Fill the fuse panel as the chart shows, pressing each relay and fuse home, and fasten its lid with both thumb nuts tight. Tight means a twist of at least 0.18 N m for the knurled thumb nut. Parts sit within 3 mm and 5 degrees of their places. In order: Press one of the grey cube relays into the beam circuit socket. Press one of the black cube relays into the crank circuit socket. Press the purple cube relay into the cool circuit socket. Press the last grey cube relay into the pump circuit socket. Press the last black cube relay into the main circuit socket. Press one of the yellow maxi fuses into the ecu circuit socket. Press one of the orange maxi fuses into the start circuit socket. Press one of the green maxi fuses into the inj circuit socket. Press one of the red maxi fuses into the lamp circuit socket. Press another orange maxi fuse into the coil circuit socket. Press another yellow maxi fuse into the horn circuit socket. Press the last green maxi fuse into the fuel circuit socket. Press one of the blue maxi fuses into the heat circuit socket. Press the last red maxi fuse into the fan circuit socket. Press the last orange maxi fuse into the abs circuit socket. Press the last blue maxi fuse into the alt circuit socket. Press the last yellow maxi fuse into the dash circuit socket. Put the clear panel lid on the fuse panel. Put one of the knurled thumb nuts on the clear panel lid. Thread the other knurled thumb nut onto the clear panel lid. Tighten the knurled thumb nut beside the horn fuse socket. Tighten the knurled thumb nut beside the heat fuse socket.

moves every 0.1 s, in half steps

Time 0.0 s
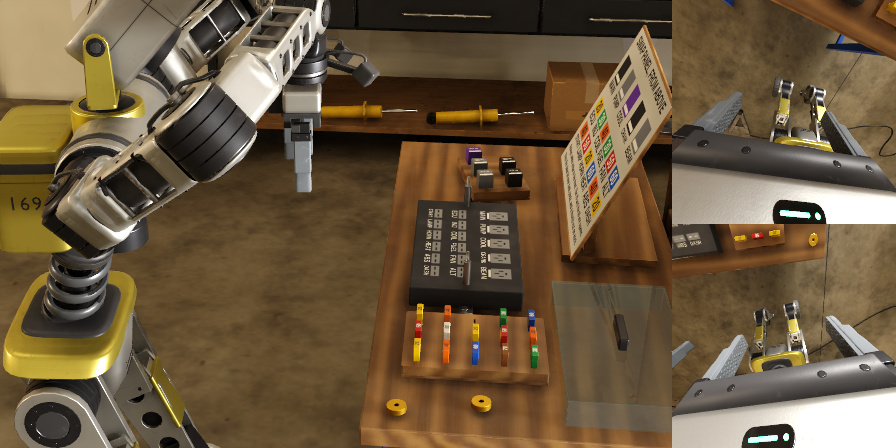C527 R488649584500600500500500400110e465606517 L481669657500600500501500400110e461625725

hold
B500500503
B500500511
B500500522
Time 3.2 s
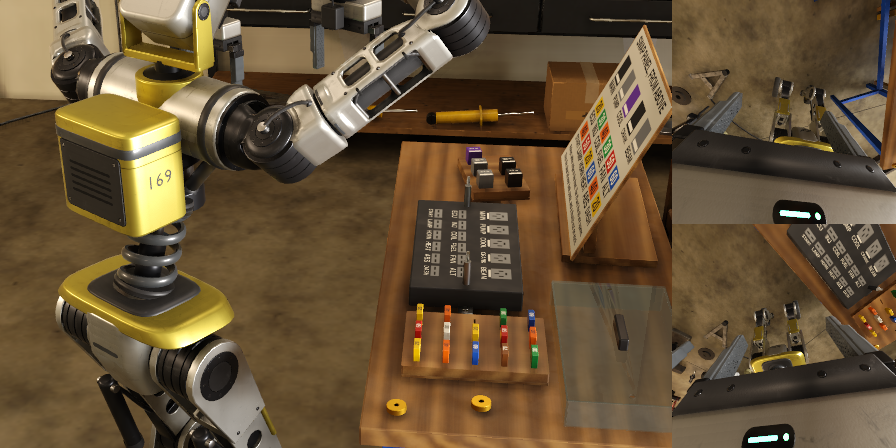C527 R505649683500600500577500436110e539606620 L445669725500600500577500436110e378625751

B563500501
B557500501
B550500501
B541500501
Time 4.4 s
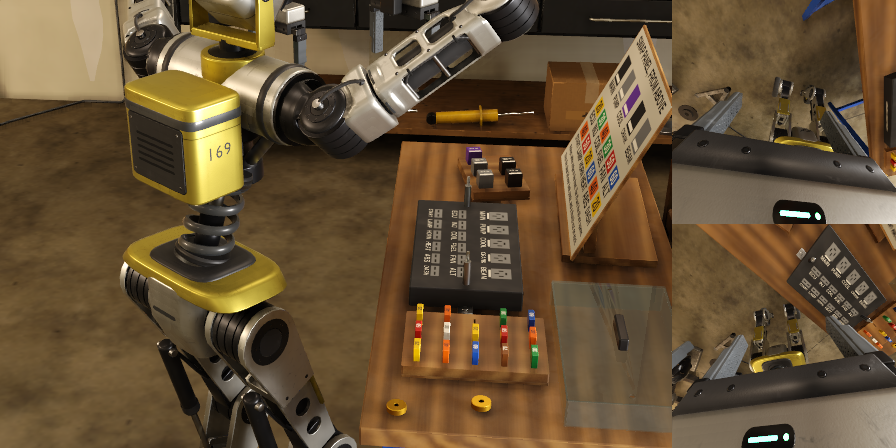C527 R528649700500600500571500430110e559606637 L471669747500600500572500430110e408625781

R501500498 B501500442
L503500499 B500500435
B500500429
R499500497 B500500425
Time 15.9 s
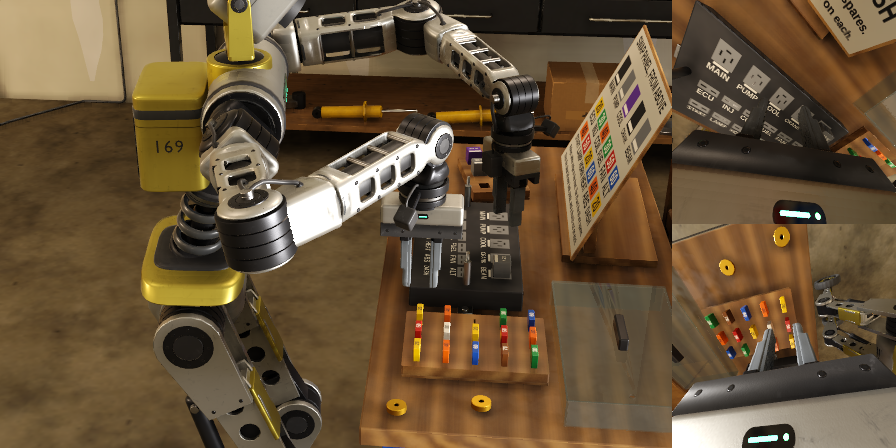C527 R528692584500600500401500511026e476645535 L571705664501600500542499409043e536641723

L526500632499426502500
L526500632502426501500
L526500632502426501500
L527500630502426501500
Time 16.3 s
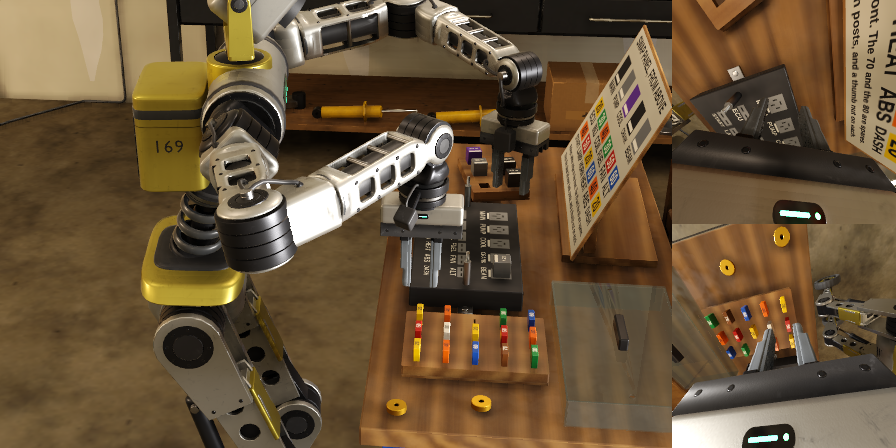C527 R528692584500600500401500511026e475645535 L577705692500600500584500445043e531640744

L527500630500426500500
L526500627500428500500
L525502622500432500500e469496554
L520504604502444501500
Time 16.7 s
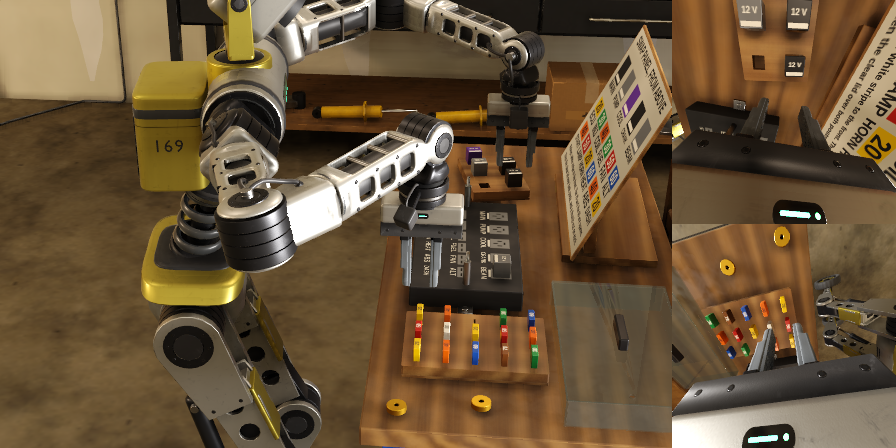C527 R528692584500600500401500511026e476645535 L582705716500600499599500489043e524640759

L517510580502460501500
L509522549502478501500
L505530522
L502520508
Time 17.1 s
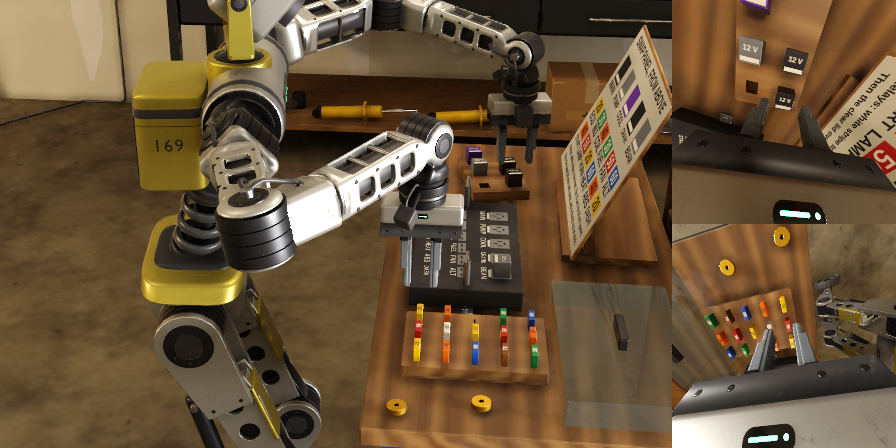C527 R528692584500600500401500511026e476645535 L584710728499600500600501509043e522642763

hold
hold
L501500498
L501502498
L501508498
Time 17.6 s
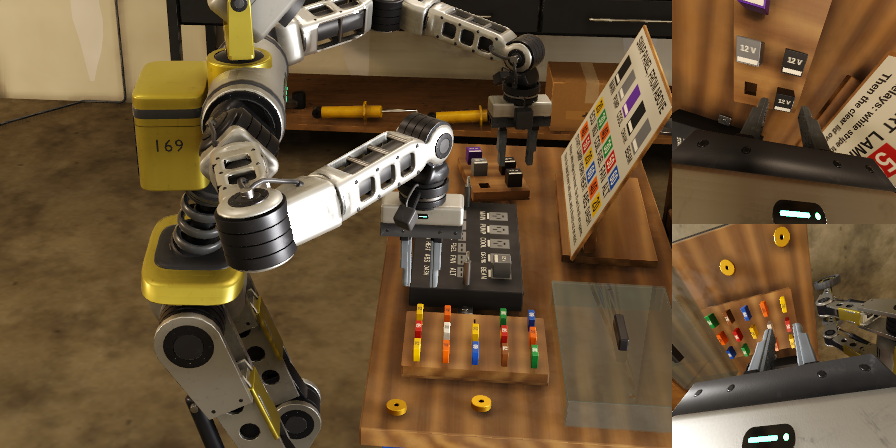C527 R528692584500600500401500511026e476645535 L584710728500600500600500508043e522643763

L501516498
L500528500
L500536500
L500534500
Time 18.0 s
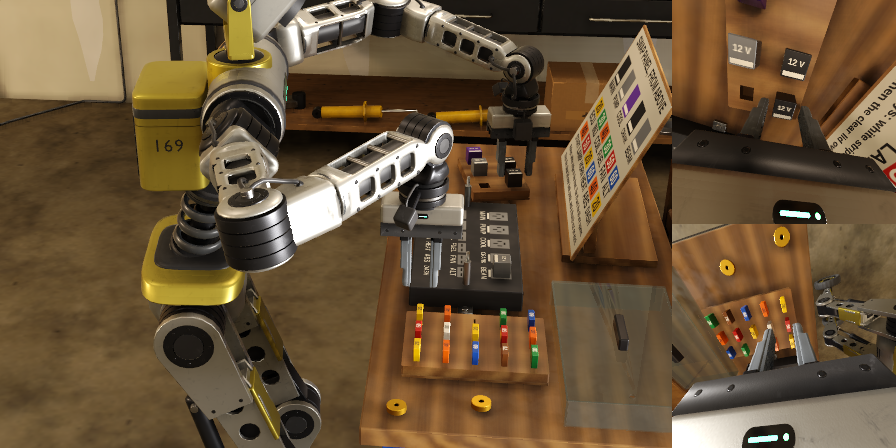C527 R528692584500600500401500511026e476645535 L584717728499600500600501508043e523645762

L500524500
L500514500
L500506500
hold
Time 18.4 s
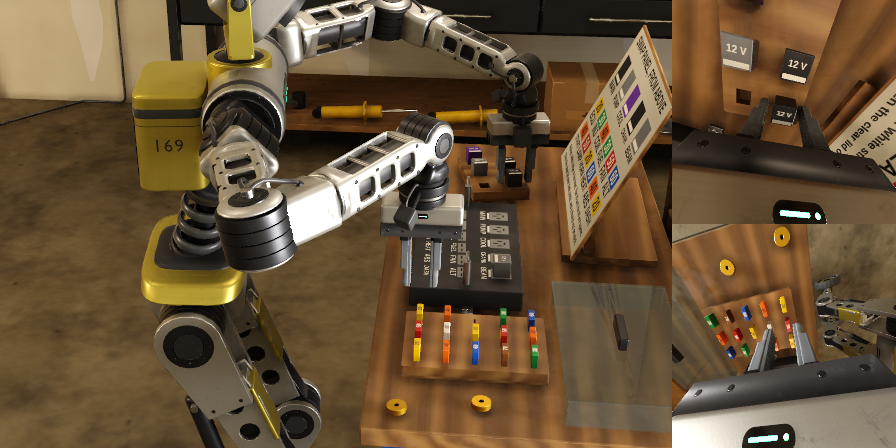C527 R528692584500600500401500511026e476645535 L584719728500600500600500508043e523647762

L500500500498498499460
L500500500498498499460
L500500500500500500469
hold
hold
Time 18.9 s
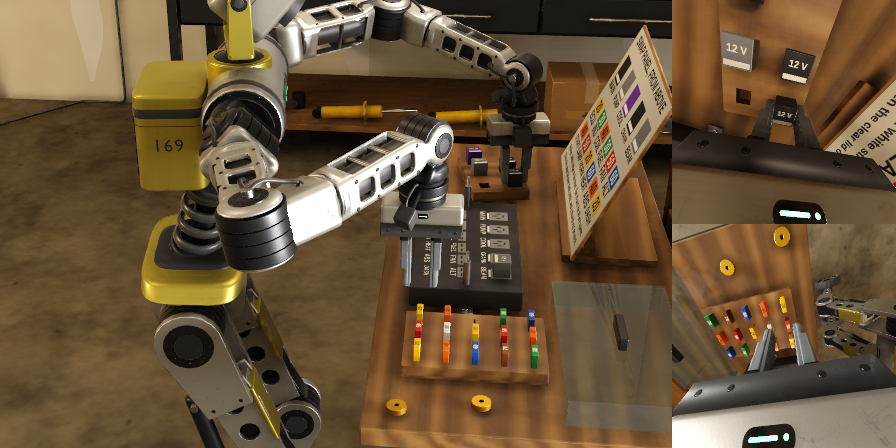C527 R528692584500600500401500511026e476645535 L584719728500600500600500509027e523647762

hold
L500486500
L498468499
L499440494500504500500
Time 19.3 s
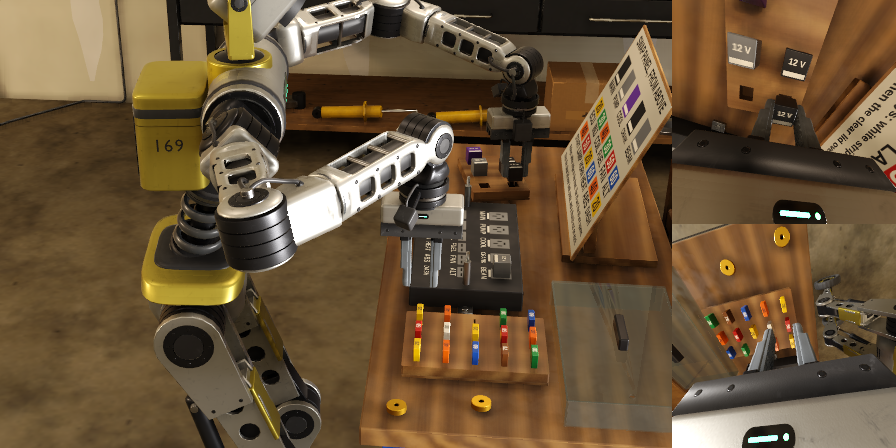C527 R528692584500600500401500511026e476645535 L584715728500600500600500508027e523645762

L497426483500510500500
L491436456500528500500
L484460430500546500500
L481482409500560500500e519482464
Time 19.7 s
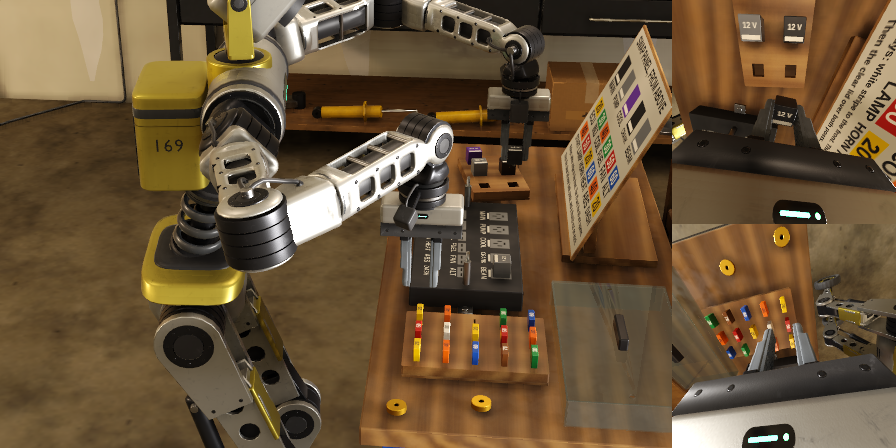C527 R528692584500600500401500511026e476645535 L582703717500600500599500483027e523640760

L479494397500566500500
L477500394500568500500
L477500394500568500500
L477502394499568502500
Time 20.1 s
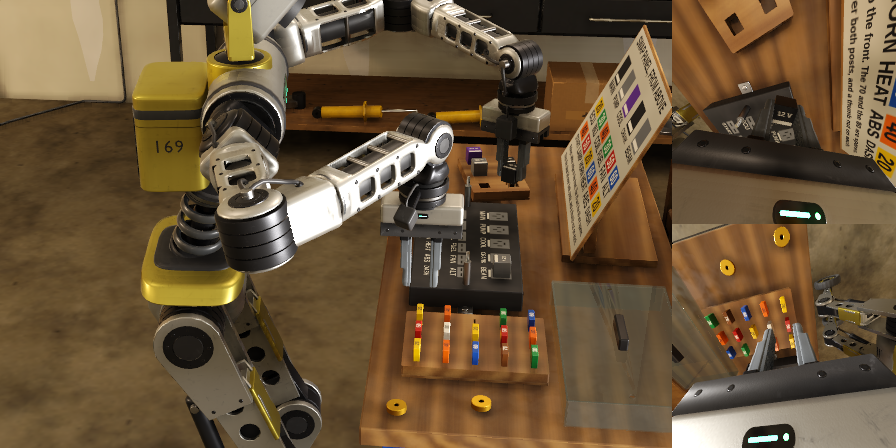C527 R528692584500600500401500511026e476645535 L577703694500600500578500437027e529639750

L477500394499568502500
L478500395500568500500
L478500395500568500500
L477500394500568500500
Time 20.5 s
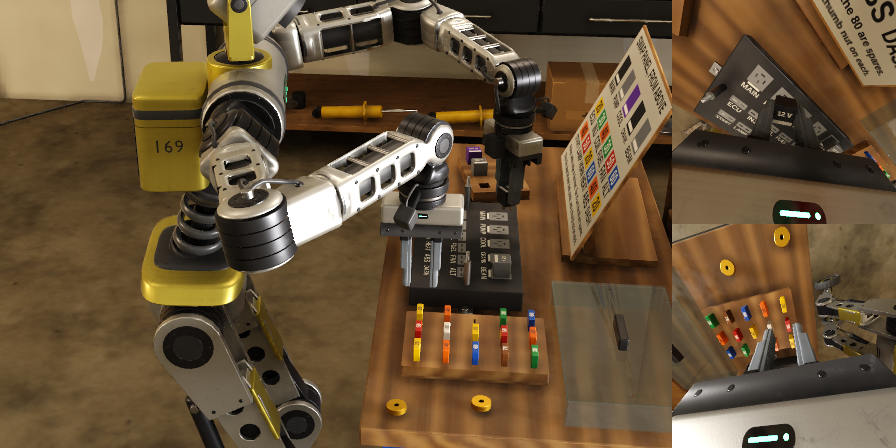C527 R528692584500600500401500511026e476645535 L572703671499600500537501407027e534640734

L476500395498568499500
L479500405498562499500
L481502416498552499500
L486516434500536500500
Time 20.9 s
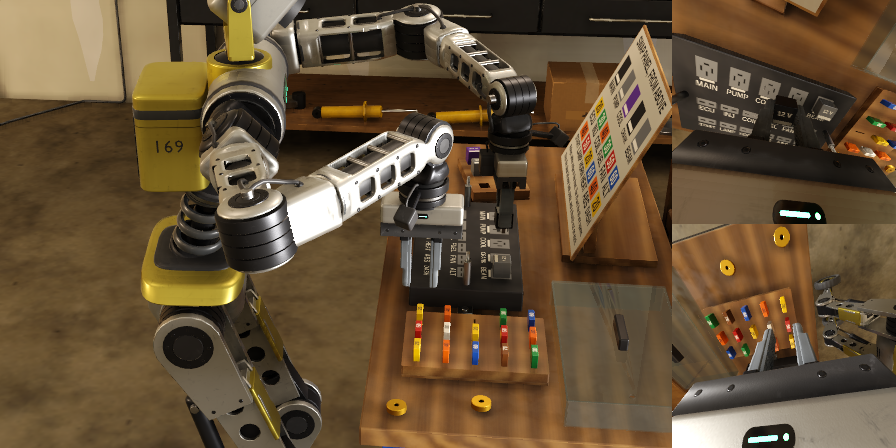C527 R528692584500600500401500511026e476645535 L568703653500600500499500400027e536642718

L491532456500520500500
L495538478
L500534493
L501520498
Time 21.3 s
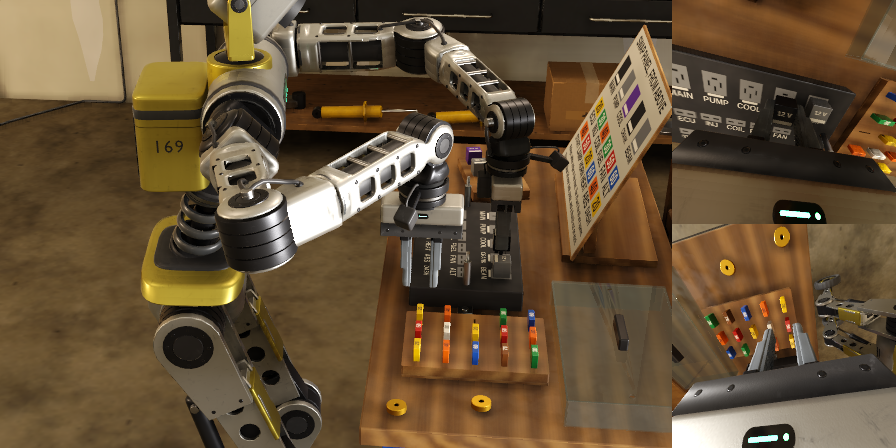C527 R528692584500600500401500511026e476645535 L567711647500600500490500401027e536646711

hold
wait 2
L499502502
L499504502500502500500
L500508500
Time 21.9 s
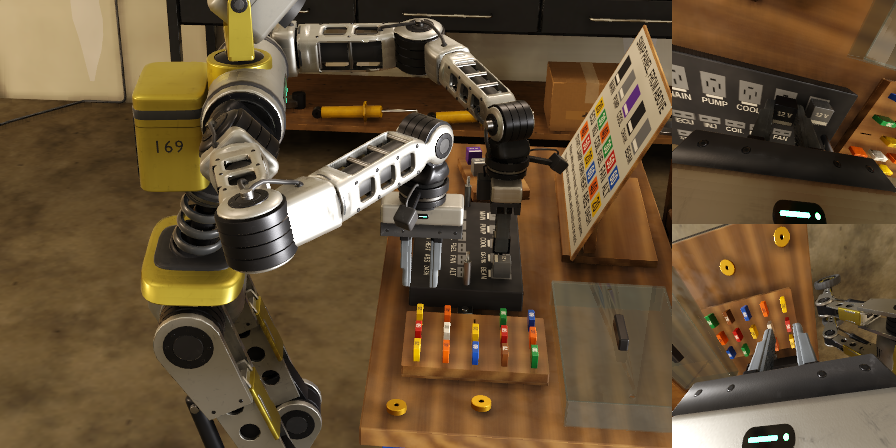C527 R528692584500600500401500511026e476645535 L567711647500600500489500401027e536647712

L500510500
L500510500
L500508500
L500510500
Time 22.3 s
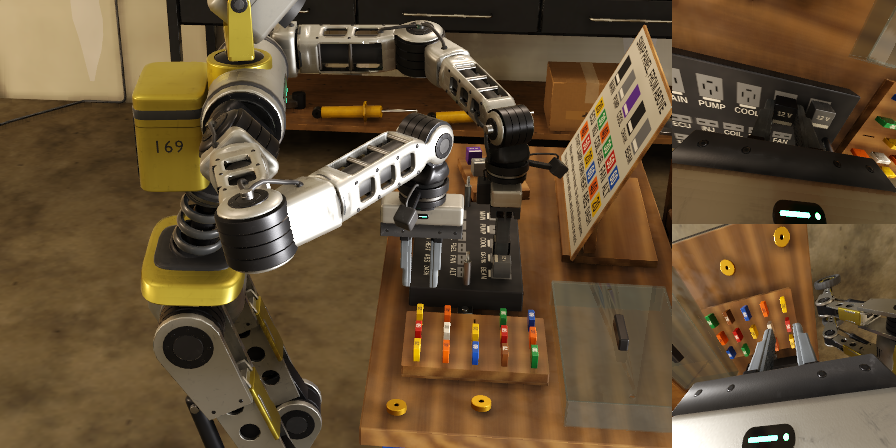C527 R528692584500600500401500511026e476645535 L567713647500600500489500401027e536648712

L500512500
L500514500
L500516500
L500518500
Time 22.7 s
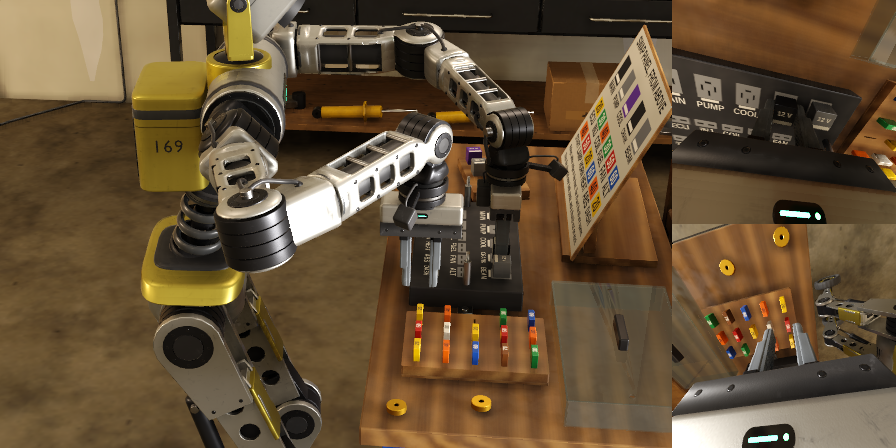C527 R528692584500600500401500511026e476645535 L567714647500600500489500401027e536648711

L500520500
L500522500
hold
hold
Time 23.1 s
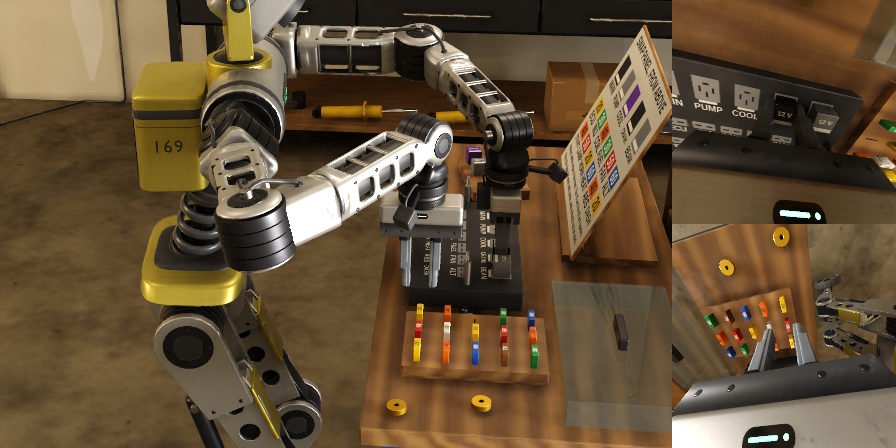C527 R528692584500600500401500511026e476645535 L567715647500600500489500401027e536649711

hold
L500508500
L500502500500500500512
L500500500
hold
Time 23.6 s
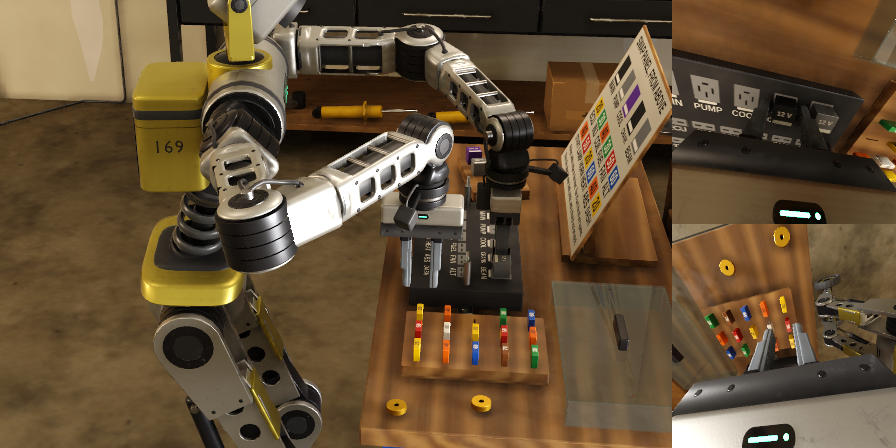C527 R528692584500600500401500511026e476645535 L567715647500600500489500401039e536649711

hold
L500498500
L500484500e499484502
L501464503500498500500
R500500500 L500438514500492500500
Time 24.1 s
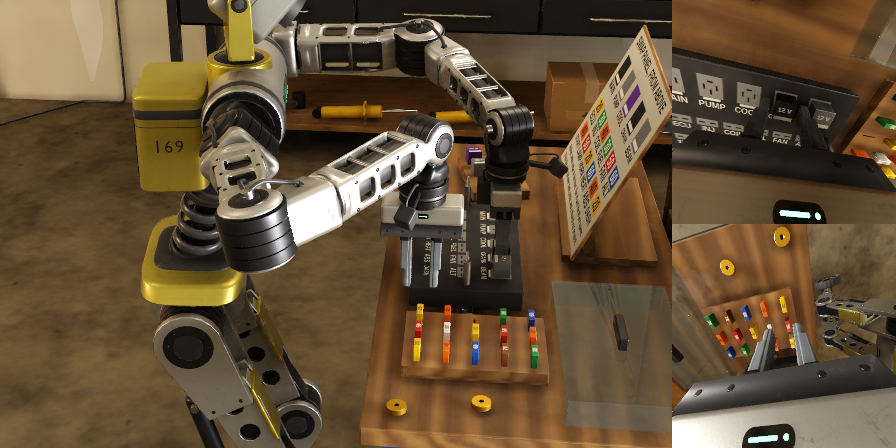C527 R528692584500600500401500511026e476645535 L567712647500600500490500401039e536646712

L499424531500484500504
L500440565500468500500
L501466597500452500500
L502488621499444502500
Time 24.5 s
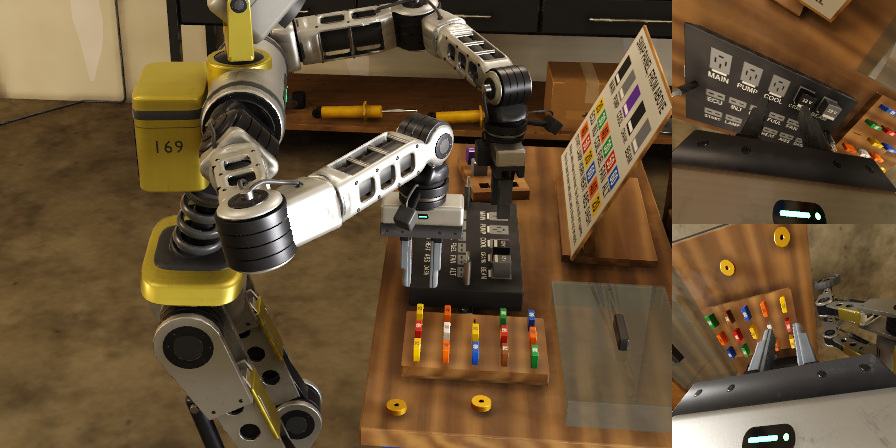C527 R528692584500600500401500511026e476645535 L567699660501600500512500401043e535638725

L501498630499440502500
L501500633502440501500
L502500631502440501500e462488602
L502500631502440501500
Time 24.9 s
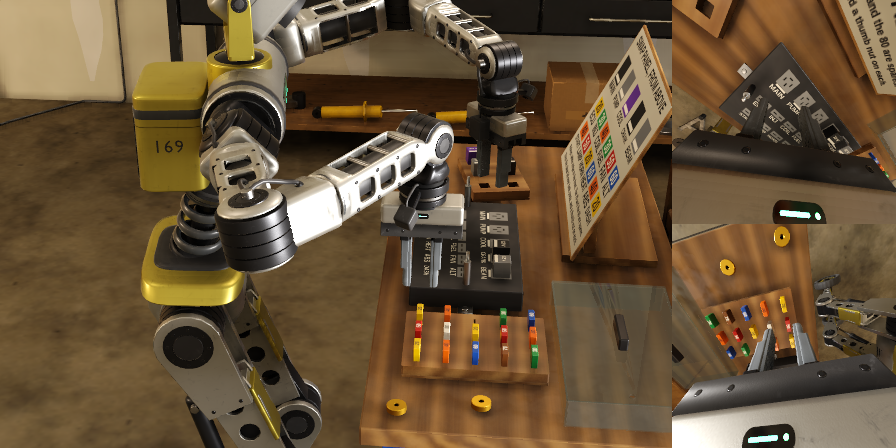C527 R528692584500600500401500511026e476645535 L567699688500600500554500416043e529637749

L501500633500440500500
L501502633500440500500
L502500631502440501500
L502500631502440501500
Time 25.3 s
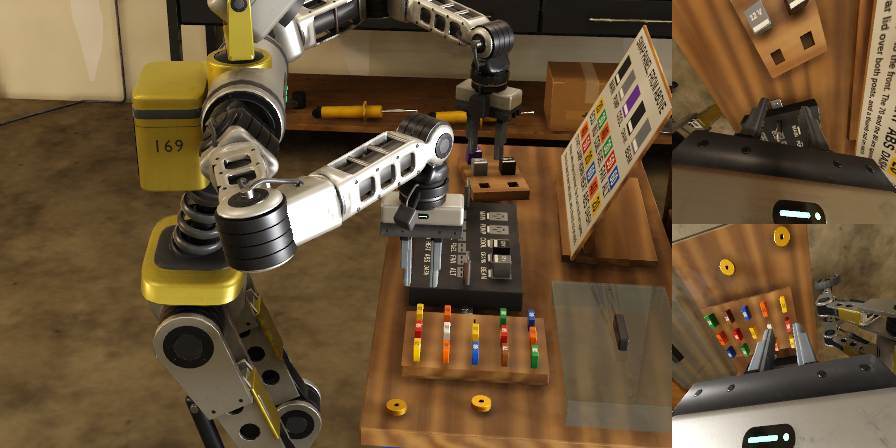C527 R528692584500600500401500511026e476645535 L567699713500600499582499443043e517637768

L502500631500440500500e442506560
L500502631500440500500e441504552
L501506625502442501500e448508542
L501526601502450501500e464516529
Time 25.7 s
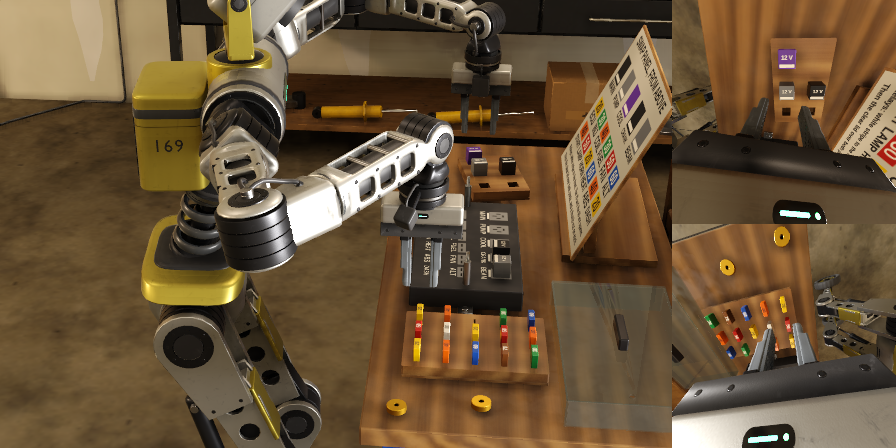C527 R528692584500600500401500511026e476645535 L568699745500600500599500490043e505639780

L500548572502462501500e479518517
L501552542500478500500
L502542516
L501524503
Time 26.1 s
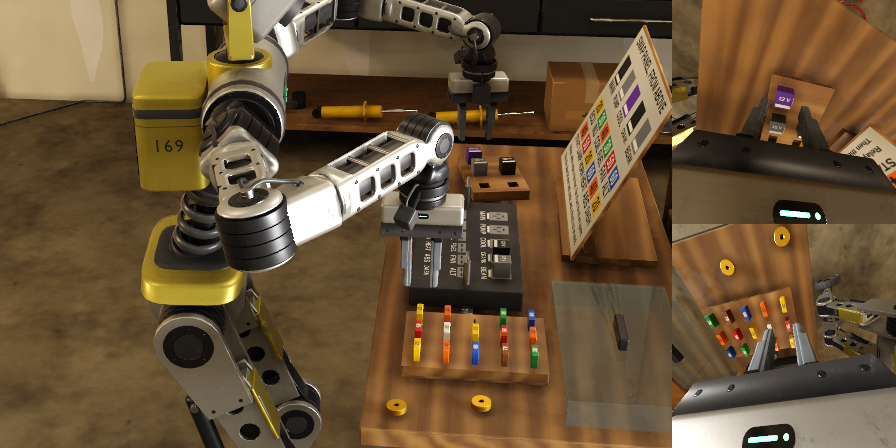C527 R528692584500600500401500511026e476645535 L568708755500600499600500509043e502643782

hold
hold
hold
L501506498
L501518498
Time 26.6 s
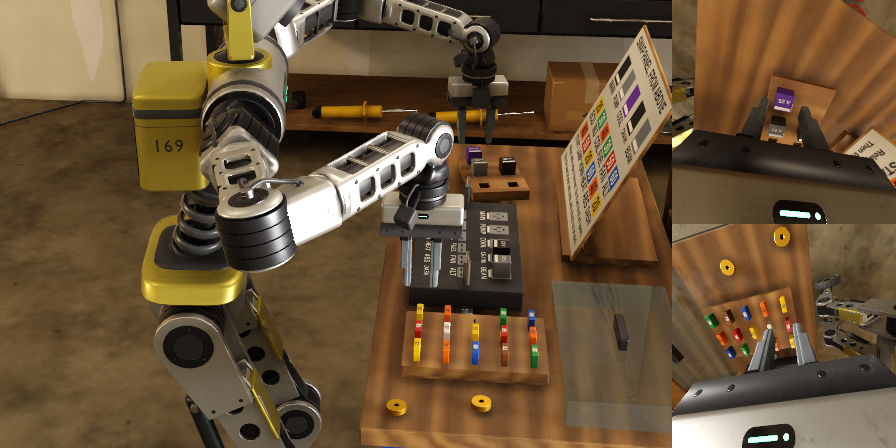C527 R528692584500600500401500511026e476645535 L568711755500600500600500508043e502643782

L500530500
L500536500
L500532500
L500524500
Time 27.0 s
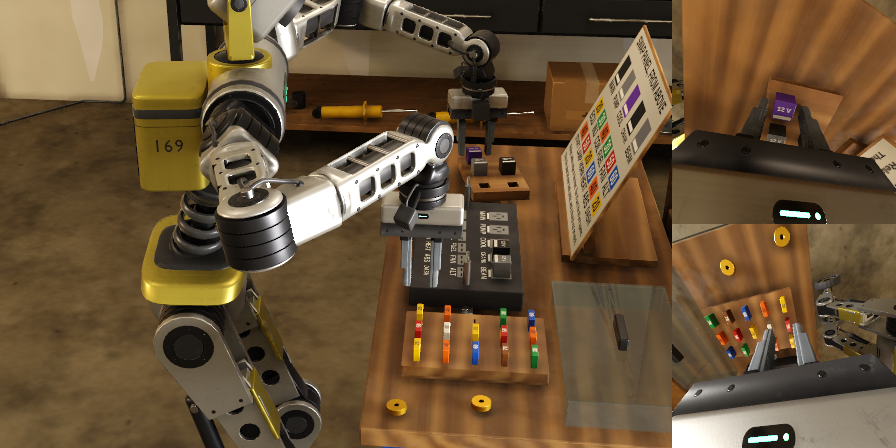C527 R528692584500600500401500511026e476645535 L568717755500600500600500508043e503646782

L500514500
L500508500
hold
hold
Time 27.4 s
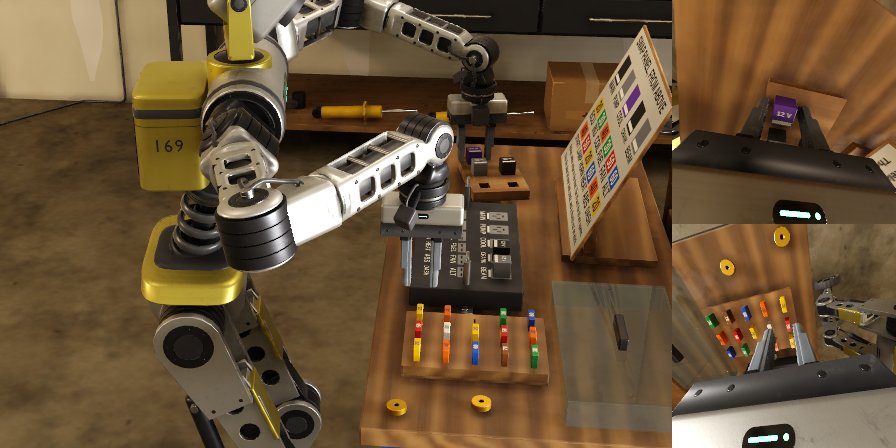C527 R528692584500600500401500511026e476645535 L568719755500600500600500508043e503646781

L500500500500500500460
L500500500500500500460
L500500500500500500473
hold
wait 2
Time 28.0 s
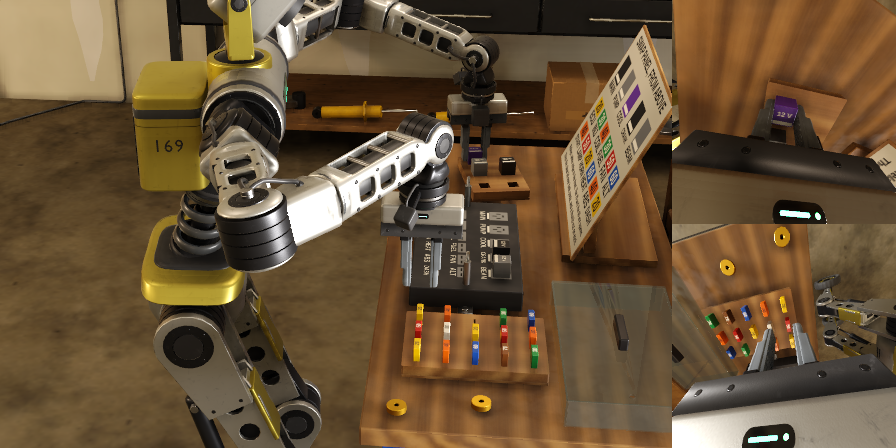C527 R528692584500600500401500511026e476645535 L568719755500600500600500508027e503646781

L500484500
L499464497
L500438493500504500500
L500424481500510500500
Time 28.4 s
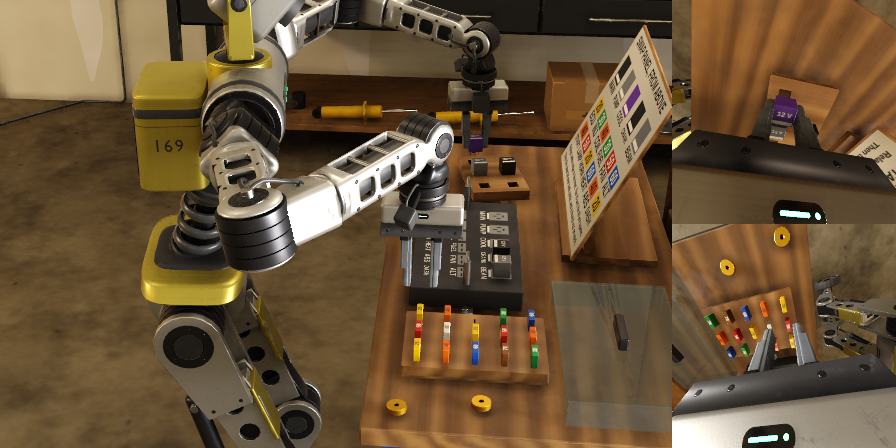C527 R528692584500600500401500511026e476645535 L568710754500600500600500506027e502644782

L500438452500526500500
L500462421502544501500e527476477
L500484395502558501500e543478464
L502494381500566500500
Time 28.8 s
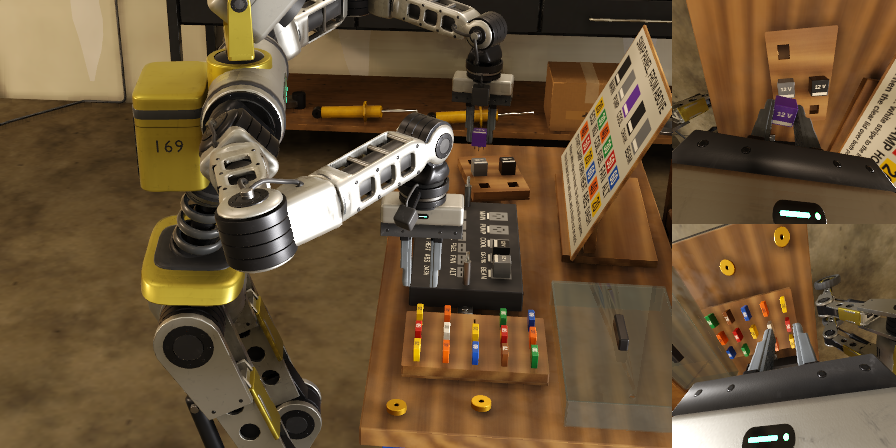C527 R528692584500600500401500511026e476645535 L568703736500600501596500472027e508639777

L500500376499568502500
L500500373499568502500
L500502373498570499500
L500500373498570499500
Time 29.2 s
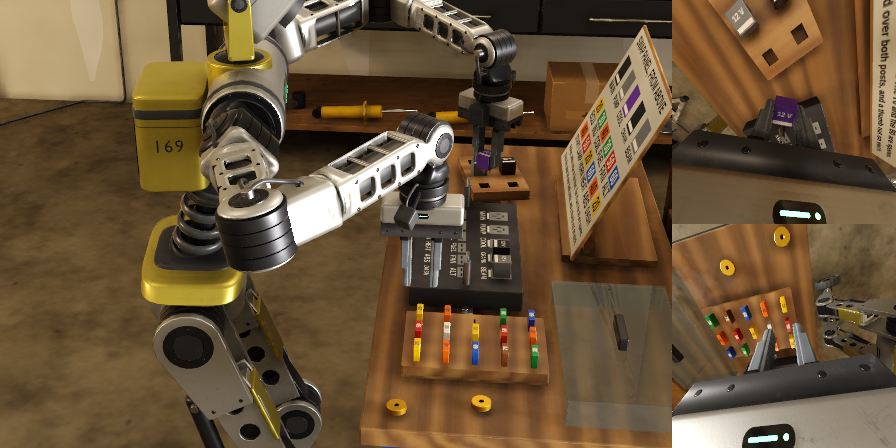C527 R528692584500600500401500511026e476645535 L568703712500600500574500432027e520639765

L499500375500568500500e552494417
L500500373500568500500
L502500374498568499500
L500500376497568501500
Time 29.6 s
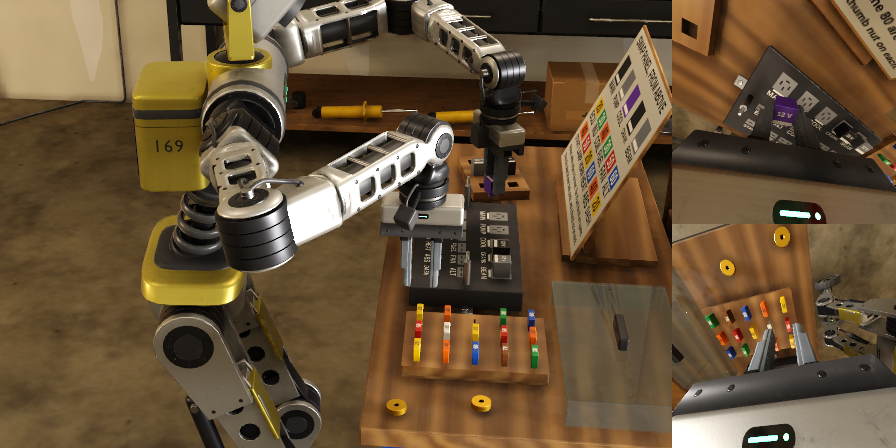C527 R528692584500600500401500511026e476645535 L568703681500600500525500403027e531639745

L500500387498562499500
L500502402500552500500
L501516426500536500500
L500528450498520499500
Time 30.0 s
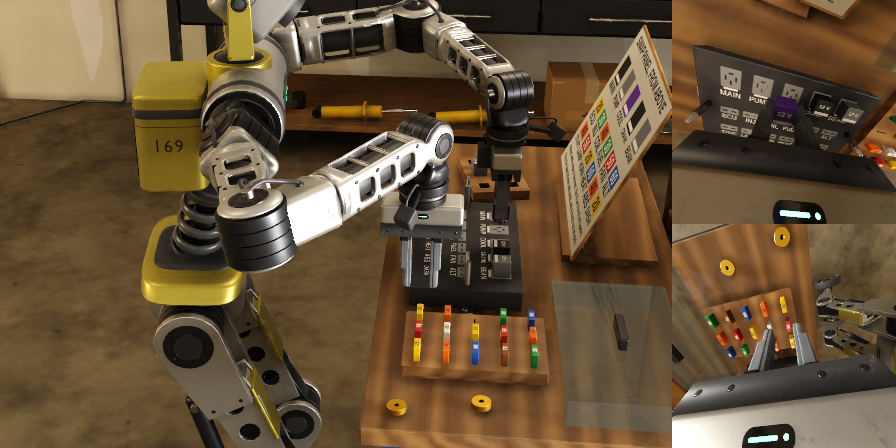C527 R528692584500600500401500511026e476645535 L568705662499600500491500400027e535641727

L500536474
L501534491
L500522500
hold
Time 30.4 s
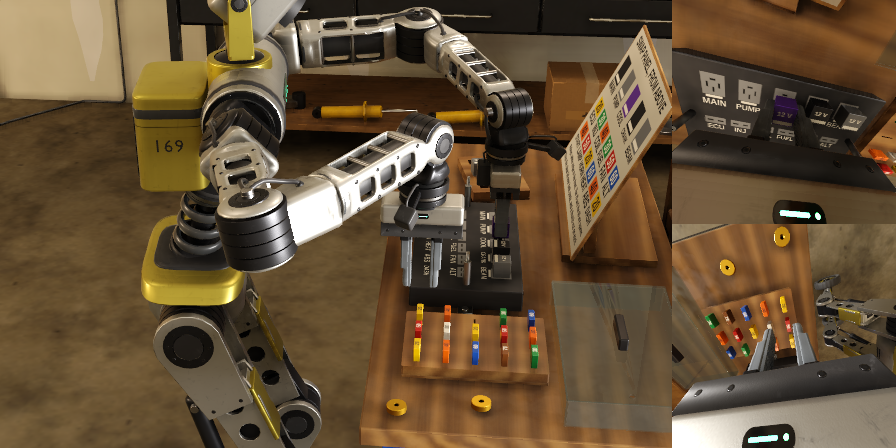C527 R528692584500600500401500511026e476645535 L568711660500600500490500401027e536645724

hold
hold
L502502501
L502504501
L500508500
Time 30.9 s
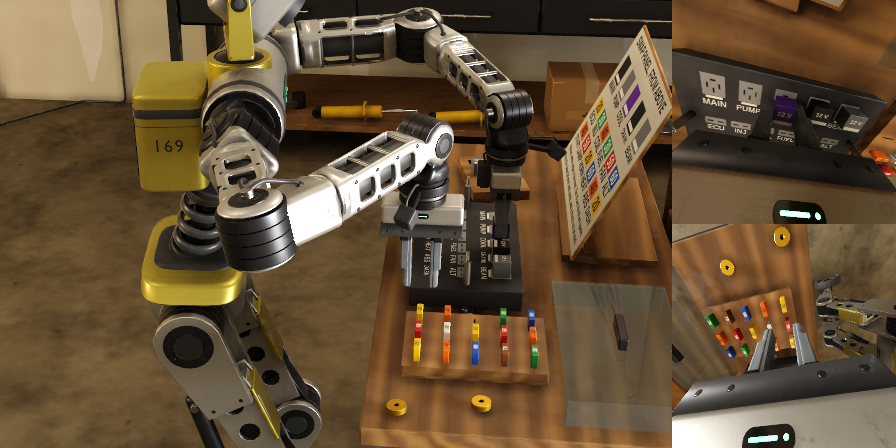C527 R528692584500600500401500511026e476645535 L568711660500600500490500401027e536645724

L500510500
L500510500
L500510500
L500510500
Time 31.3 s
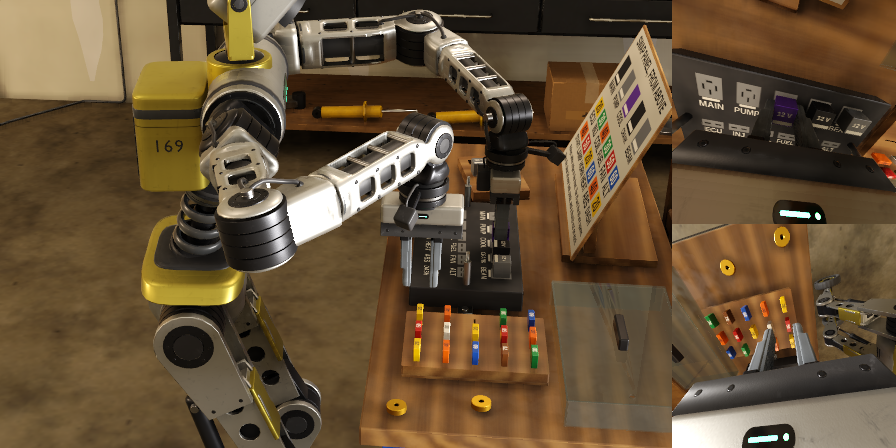C527 R528692584500600500401500511026e476645535 L568713660500600500490500401027e536646724

L500512500
L500514500
L500514500
L500516500
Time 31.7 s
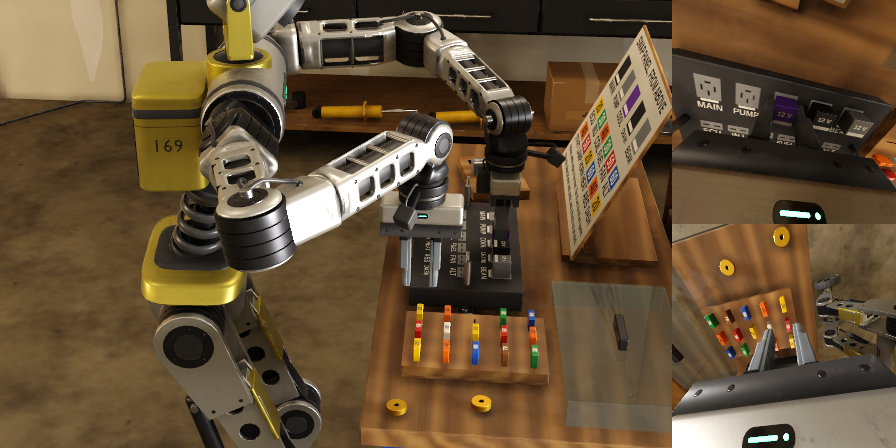C527 R528692584500600500401500511026e476645535 L568714660500600500490500401027e536647724

L500520500
L500522500
hold
hold
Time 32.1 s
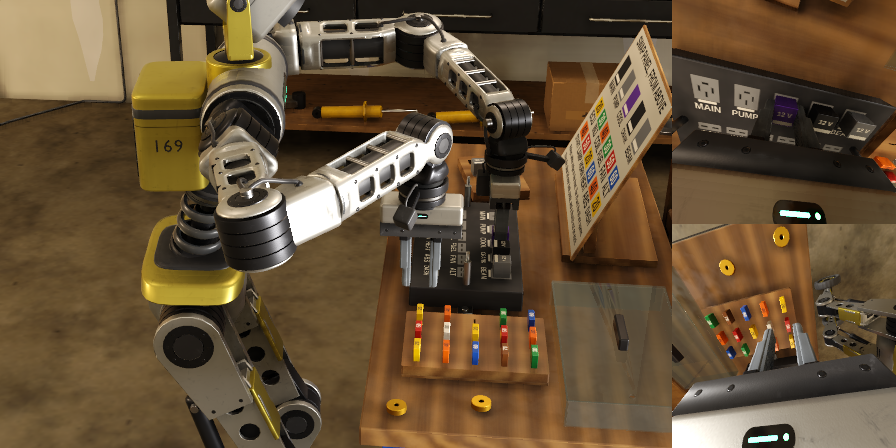C527 R528692584500600500401500511026e476645535 L568715660500600500490500401027e536648723

hold
L500506500
L500502500500502500512
L500500500
L500500500500500500500
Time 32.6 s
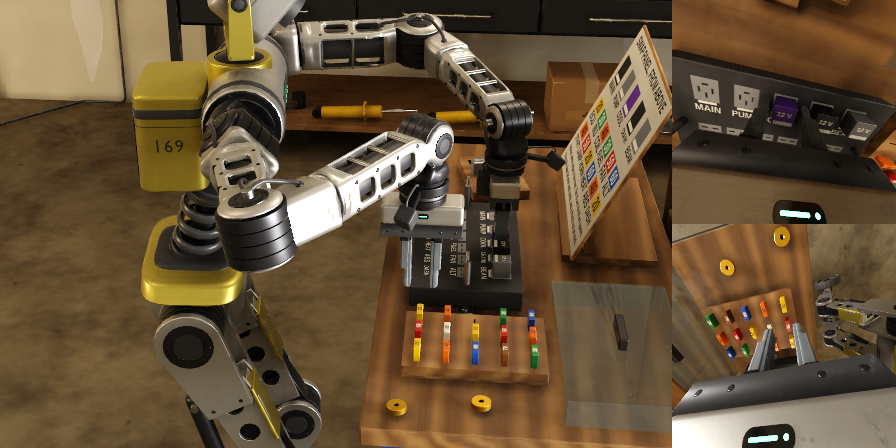C527 R528692584500600500401500511026e476645535 L568716660500600500489500401039e536648723

hold
L500496500
L500484500
L499468502
L501442510500492500500
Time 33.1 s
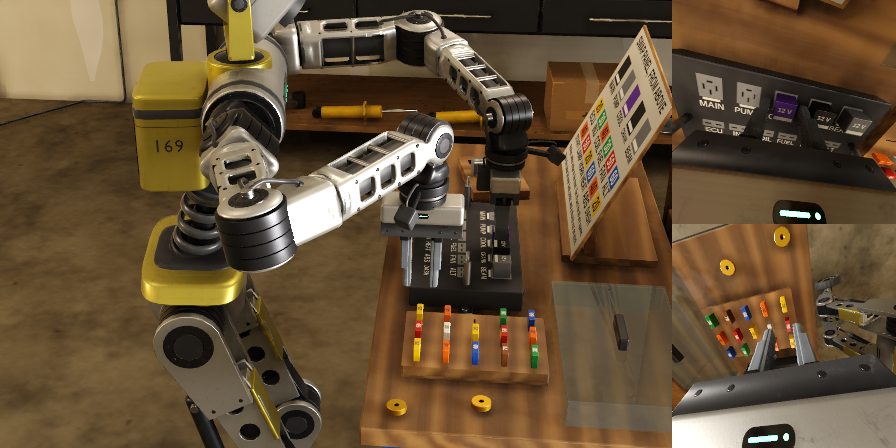C527 R528692584500600500401500511026e476645535 L568713660500600500489500401039e536646724

L501426524500482500504e493454524
L501438556500462500500e490454548
L502462585500446500500e484470576
L501484604500436500500
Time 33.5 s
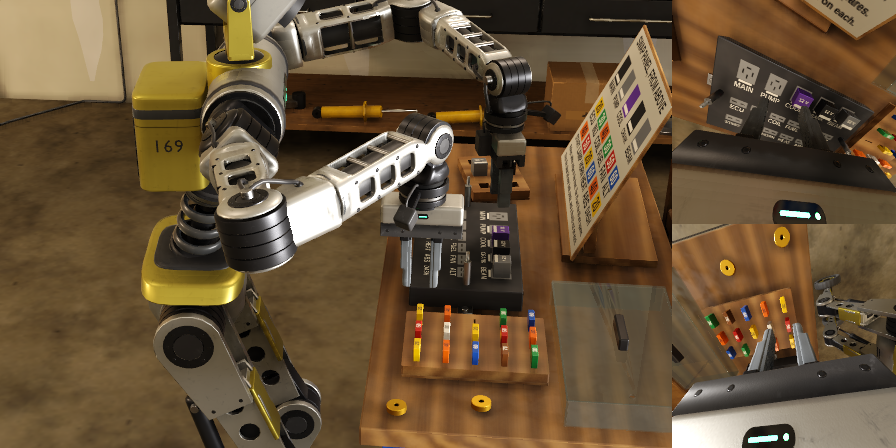C527 R528692584500600500401500511026e476645535 L568700669500600500510500400043e534638734

L500496613500432500500
L501500615501430503500
L501500615501430503500
L501500615500430500500
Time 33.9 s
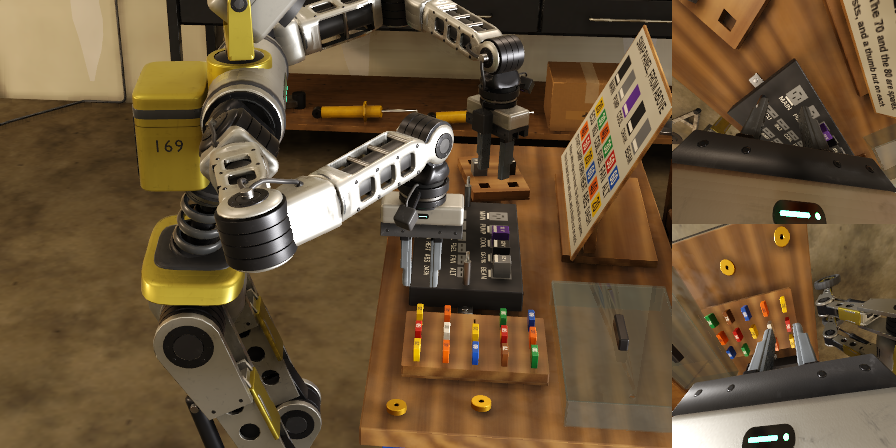C527 R528692584500600500401500511026e476645535 L569699696500600500562500422043e527637754

L501502615500430500500
L502500616502430501500e452498566
L503500615502430501500e449494560
L502502614500432500500
